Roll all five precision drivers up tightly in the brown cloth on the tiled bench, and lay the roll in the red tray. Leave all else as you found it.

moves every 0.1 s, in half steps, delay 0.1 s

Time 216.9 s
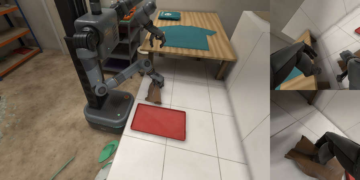C544 R539686458501600500596499473013t515527624i524556626m506557625r486543556e439655419 L535616483503599510400502507043t517483624i526424624m506424625r487460566e523547566

Rm500492496
hold
hold
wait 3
R500496500494500504500
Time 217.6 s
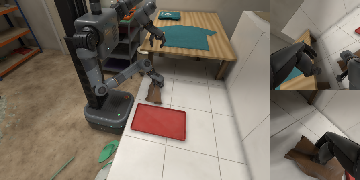C544 R539686458501600500596499473013t515527624i524555626m506557625r486543556e439655419 L535616483503599510400502507043t517483624i526424624m506424625r487460566e523547566

R499486502487500507500
R501480503486496506500i499487495
R502480501487492504500
R501484498490482502500
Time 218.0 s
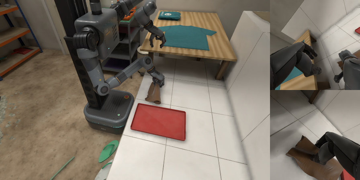C544 R539683457497600491597500476010t515528623i524553625m506556624r486543556e443655420 L535616483503599510400502507043t517483624i526424624m506424625r487460566e523547566

R502488496496472500500
R500490496498466499500
R500490496498464499500
R501492494497464501500
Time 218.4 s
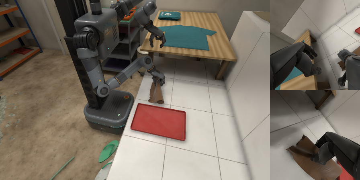C544 R539681456500599488600500499010t515528623i524553625m506556624r486543556e442653413 L535616483503599510400502507043t517483624i526424624m506424625r487460566e523547566

R501494494497464501500e502486456
R501492494498464499500
R501492494498464499500
R501492494498464499500
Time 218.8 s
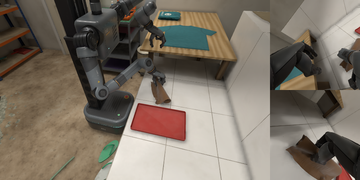C544 R540679455504599486597500526010t515528623i524553625m506556624r486543556e443650404 L535616483503599510400502507043t517483624i526424624m506424625r487460566e523547566

R501492494496464498500
R501492494496464498500
R499494493497464501500
R497492487497464501500
